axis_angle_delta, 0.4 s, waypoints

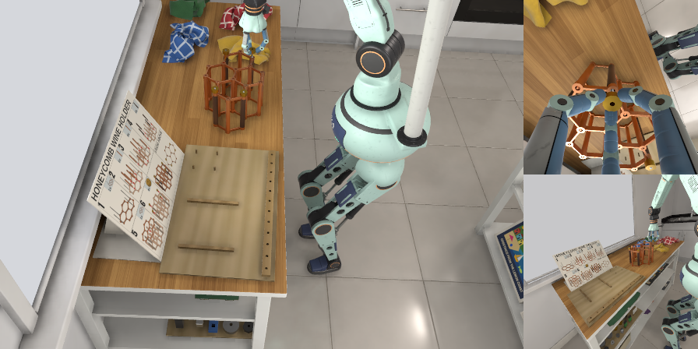R 325 -289 186, -1 -1 -100, -34 94 -1, 20, tips 0 -16 146, 16 10 146, -16 10 146. Base. Camera 570 1184 1189, -14 -65 -75, -99 15 6

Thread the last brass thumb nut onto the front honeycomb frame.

position: -0.1 0.0 0.1; gripper: 0.5; thumb: 0.0 0.8 -0.3; index: -1.2 -0.7 -0.6; middle: 1.1 -0.4 -0.5
